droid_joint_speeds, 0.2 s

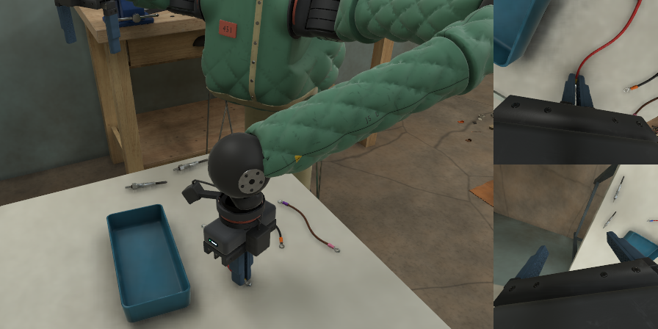R joints 110 37 -86 113 -69 98 -101, 639 -58 270, 0 0 -100, 0 100 0, 110. L joints 114 52 -124 97 102 -74 116, 812 385 12, 0 0 -100, -97 22 0, 5. Torso joints 487. Camera 1248 642 553, -73 -41 -55, -50 87 0

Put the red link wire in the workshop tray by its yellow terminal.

[0.00, 0.00, 0.00, 0.00, 0.00, 0.00, 0.00, 0.00, 0.05, 0.01, 0.04, 0.00, 0.03, -0.08, -0.01, 1.00, 0.000]
